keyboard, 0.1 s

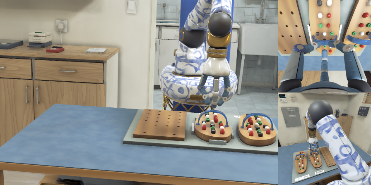R 254 353 1345, 0 100 0, 79 0 -61, 22, tips 0 -20 147, 18 10 147, -15 8 147. Base. Camera 1269, 1 24 97, 100 -3 0

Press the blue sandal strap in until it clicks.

> x10 thumb 0 2 0 index -1 -1 0 middle 1 -1 0
